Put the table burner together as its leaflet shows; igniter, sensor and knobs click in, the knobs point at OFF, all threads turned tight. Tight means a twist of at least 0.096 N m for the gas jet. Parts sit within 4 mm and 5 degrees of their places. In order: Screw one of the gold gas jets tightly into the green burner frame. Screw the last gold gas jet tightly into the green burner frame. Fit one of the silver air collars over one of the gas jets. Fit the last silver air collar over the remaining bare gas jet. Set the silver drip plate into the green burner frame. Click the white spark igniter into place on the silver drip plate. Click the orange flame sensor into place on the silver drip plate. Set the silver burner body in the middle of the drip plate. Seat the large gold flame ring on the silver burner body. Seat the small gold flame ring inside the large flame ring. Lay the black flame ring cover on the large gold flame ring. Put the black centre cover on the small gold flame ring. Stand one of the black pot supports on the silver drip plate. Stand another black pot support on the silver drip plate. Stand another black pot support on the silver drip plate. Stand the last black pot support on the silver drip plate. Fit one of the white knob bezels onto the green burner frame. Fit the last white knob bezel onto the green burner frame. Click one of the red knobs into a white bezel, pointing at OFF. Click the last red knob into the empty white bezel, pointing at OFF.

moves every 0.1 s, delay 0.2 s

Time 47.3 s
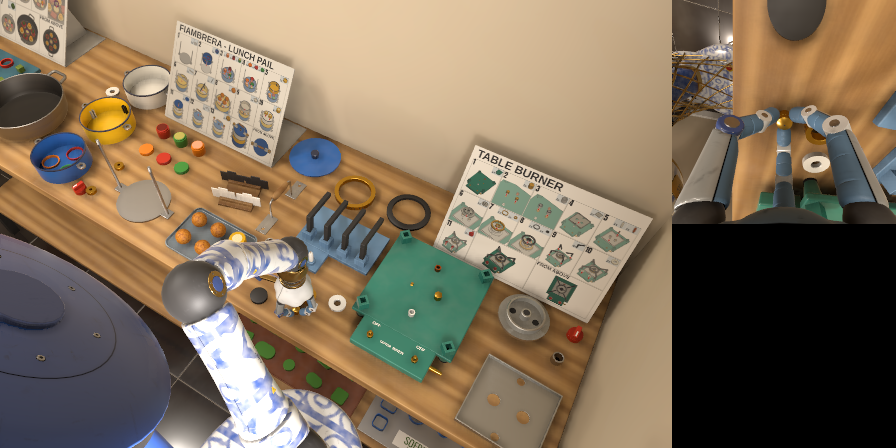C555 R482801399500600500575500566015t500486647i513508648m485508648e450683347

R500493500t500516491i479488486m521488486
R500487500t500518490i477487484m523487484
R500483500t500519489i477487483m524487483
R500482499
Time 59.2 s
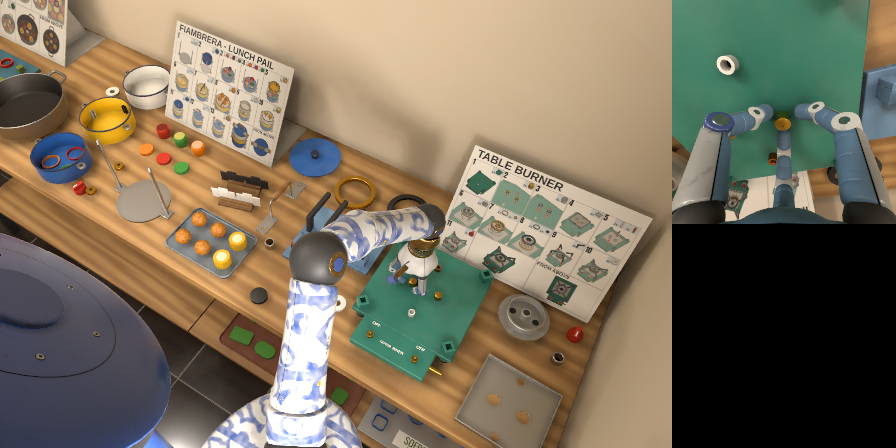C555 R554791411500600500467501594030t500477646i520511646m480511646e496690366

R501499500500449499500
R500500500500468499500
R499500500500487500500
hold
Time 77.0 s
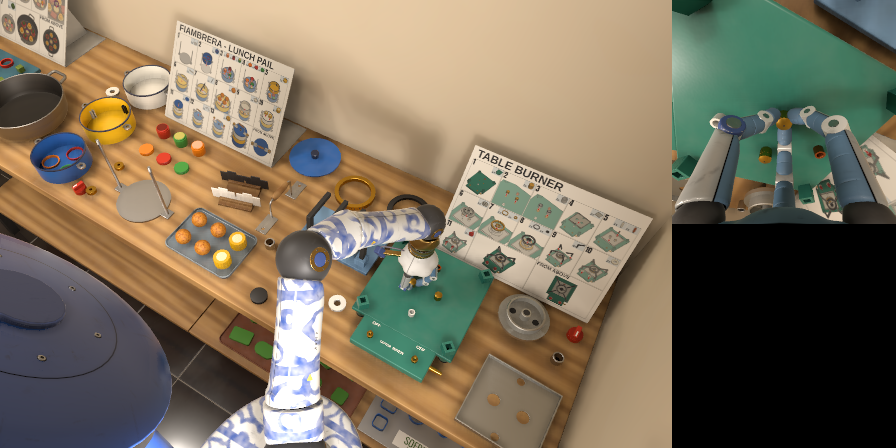C555 R554792411500600500570500571012t500487647i512507646m488508647e489697371

R499501500499557501500e489515508
R499501499500557501500t500516491i481488488m519484486
R499501500500557500500
R499501499499557500500e491513506
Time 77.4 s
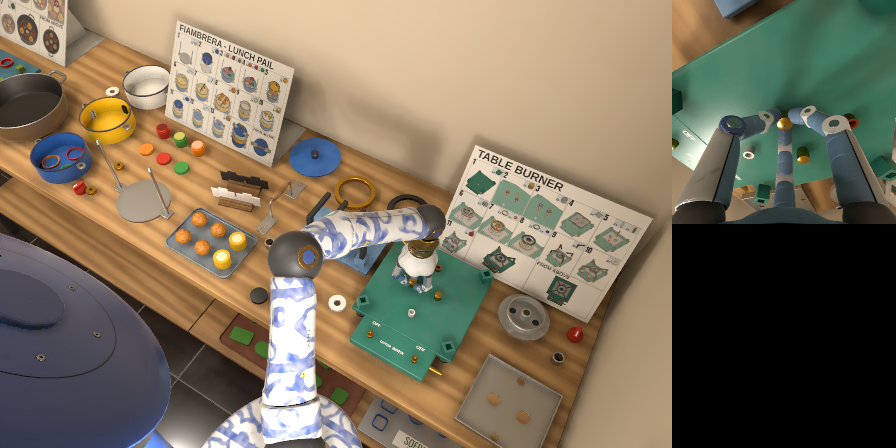C555 R554792411500600500600500497012t500488647i512507646m488509646e485702374

R498501499499557501500
R498501500499556501500i479491487m518483486e493514506
R499501500499556501500
R499501500499557500500i475495487m513480488e494513505
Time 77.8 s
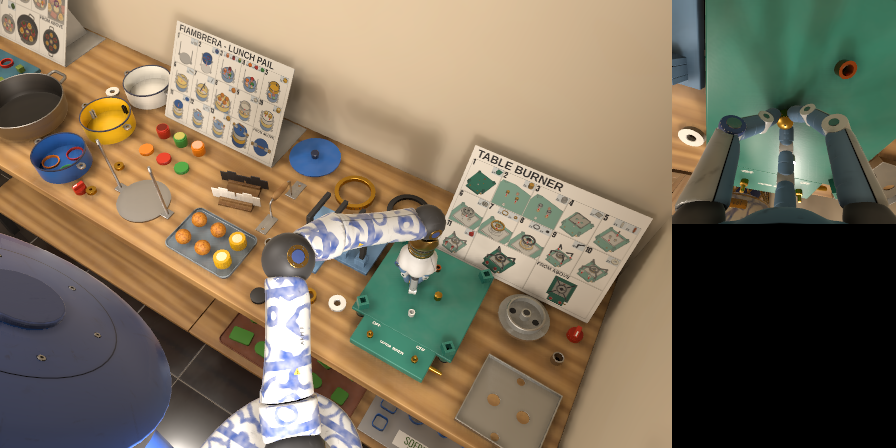C555 R554792411501600500566500425012t500487647i514505646m491510646e482707376

R500501500499557500500
R499501499499557500500i474499487m509477488e495514505
R500501499499545500500t501517491i472501487m507476489
R500501498500524500500t501516491i471504487m507475488
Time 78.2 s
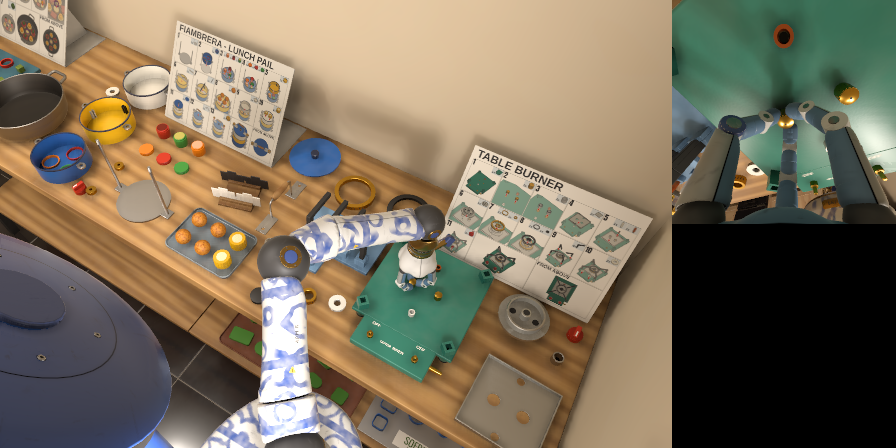C555 R553792411501600500491500400012t500487647i517501646m495512645e479712378

Rt501517491i471505487m505474489
Rt501517491i473508489
Rt501517490i473509489
Rt501509496i487501495m506489495
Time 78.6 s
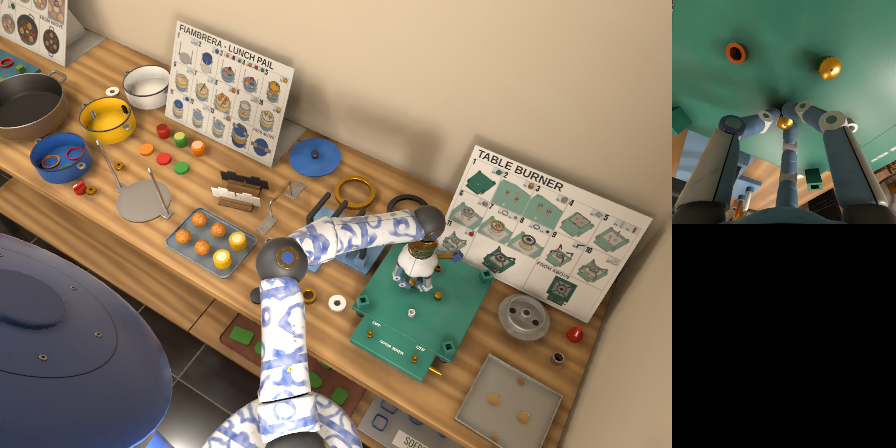C555 R554792411501600500452501412012t500487647i515498645m495512644e478714379

Rt500499500i500499500m501500500
Ri501501500m499500500
Rt500499500i501502500m498500500
Rt500499499i500503500m497500500
Rt500498499i501503500m496501500
Rt500491499i506508500m489502501
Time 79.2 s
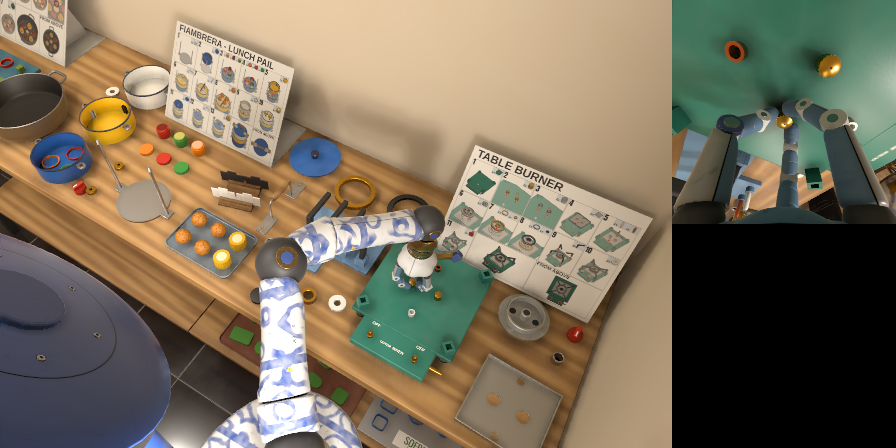C555 R553792411501600500452501412016t500484648i518497645m495513644e478714379

Rt500491499i507512501m488501502
Rt500494500i504513502m489499502
Rt500499500i499508501
hold
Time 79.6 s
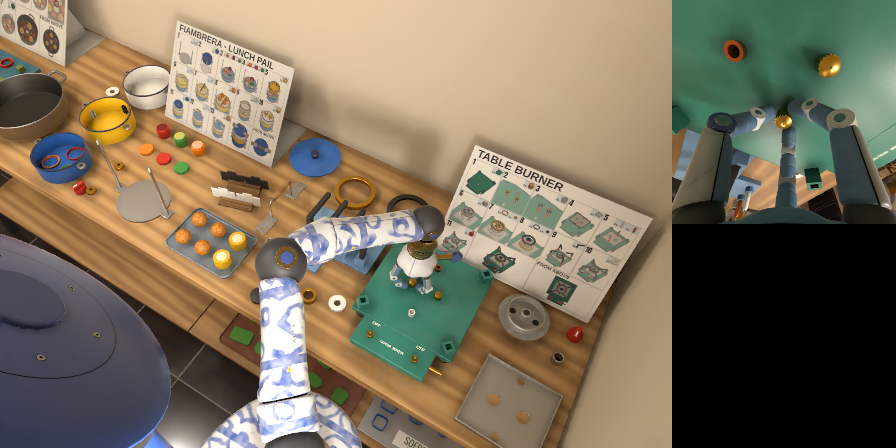C555 R553792411501600500452500412028t500477646i522504645m486514645e478714379

Ri498500500m498499500
R500500500
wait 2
R501488499
R504477498i500501500
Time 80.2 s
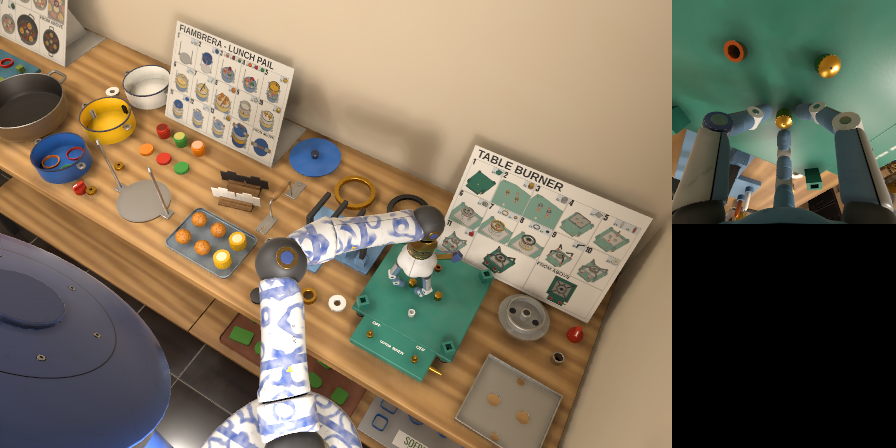C555 R553792411501600500452501412032t500475647i521512646m480512646e478714379

R517473491500497500500
R532477483499495501500t500499500i501501500m499501500e526492498
R546482476500493501500e536495499
R552489473500492500500m498501500e542497498
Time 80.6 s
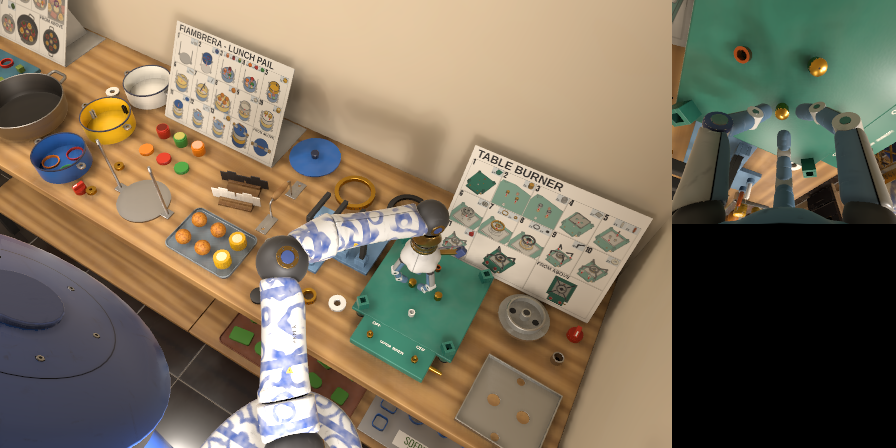C555 R556785410501600500453501412032t500476646i521512646m479512646e480710378

R554493471500492500500e545498495
R555496471500492500500t500499500i501501500e547501493
R555498471501492499500e547503491
R555500471501492499500t500498500i502501500m499501500e548506489
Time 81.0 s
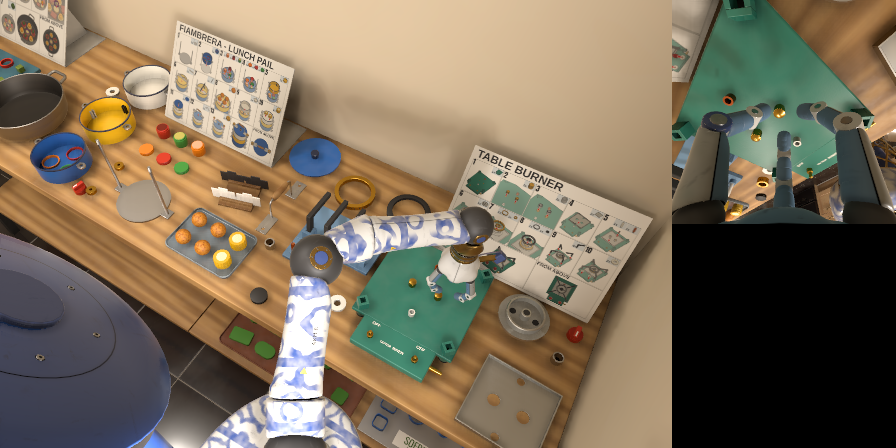C555 R576779399500600499463499407035t500475647i522513646m478513646e497709377

R554502471500492499500e549509486
R554504471500492499500m499501500e551511482
R554506471501492499500t500499500e551513478
R554507471501492499500t500499500i501501500m499501500e551516474
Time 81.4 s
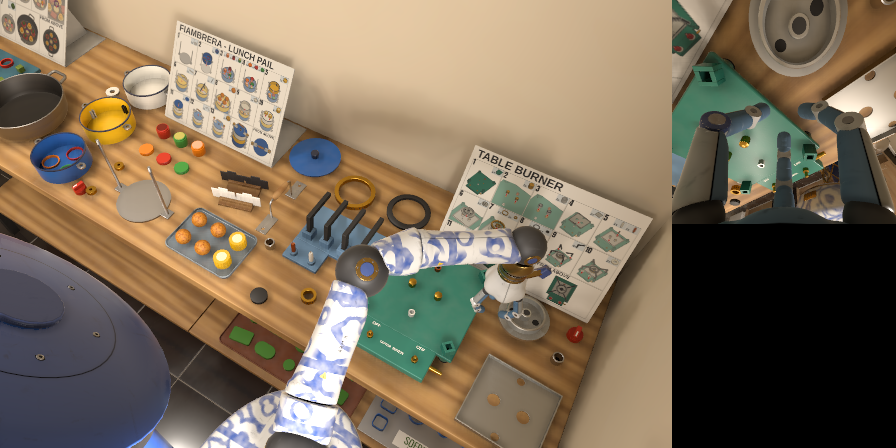C555 R599779386499600499474499403038t500473647i523514646m477513646e518711372

R554509471501492499500
R552513472500492499500t500499500m499501500
R546518475501493499500i501500500m499500500
R538522480501494499500
